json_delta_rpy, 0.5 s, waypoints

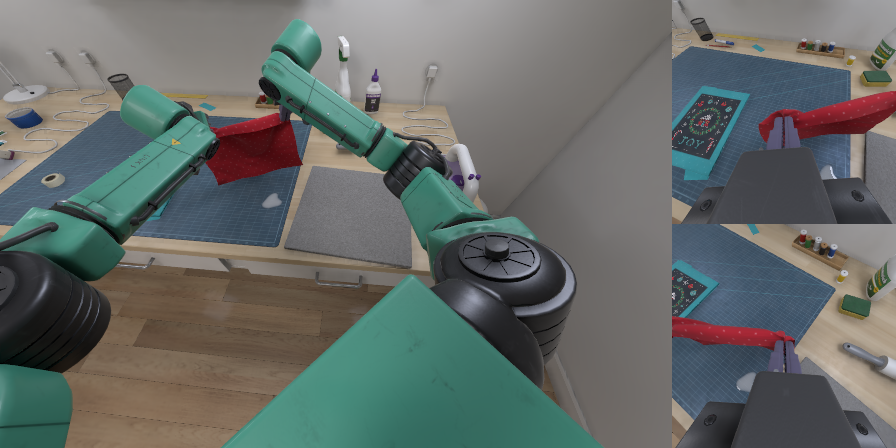R 655 -322 1080, 61 -10 -79, -23 -97 -5, 2. L 715 -134 1076, 71 -35 -61, -41 -91 3, 2. Camera 111 -48 1404, 45 -38 -81, -64 -77 0

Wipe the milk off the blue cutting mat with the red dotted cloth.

{"right": {"position": {"x": -0.1, "y": -0.2, "z": -0.7}, "grip": 0.05}, "left": {"position": {"x": 0.4, "y": -0.9, "z": -1.1}, "rotation": {"roll": 0.0, "pitch": 0.2, "yaw": -0.2}, "grip": 0.05}}
